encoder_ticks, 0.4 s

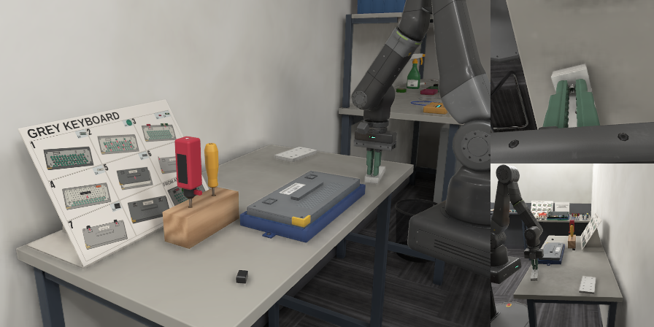R joints -5 29 118 0 33 79, 384 -34 33, 0 0 -100, 96 27 0, 8. Torso joints 424. Base. Camera -374 1085 448, 74 -61 -28, -64 -77 -2
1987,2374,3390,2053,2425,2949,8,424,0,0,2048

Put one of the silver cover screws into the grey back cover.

1986,2350,3383,2053,2456,2950,5,424,0,0,2048
